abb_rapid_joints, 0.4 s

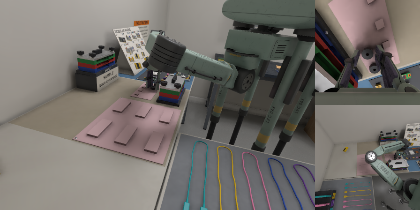R joints -5 105 82 123 -107 -88 40, 429 -334 24, 0 0 -100, 36 -93 0, 43. Torso joints 605. Base. Camera 867 466 381, -45 -76 -46, -88 47 9
MoveAbsJ [-5.3,105.2,81.7,123.3,-107.3,-88.5,40.1], vmax, fine, tool0;
g_MoveTo 42.9;
Set_torso [605.0];
Set_base [0.0,0.0,0.0];

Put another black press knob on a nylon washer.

MoveAbsJ [-5.3,105.2,82.0,123.4,-107.1,-88.2,40.0], vmax, fine, tool0;
g_MoveTo 23.8;
Set_base [0.0,-0.1,0.0];
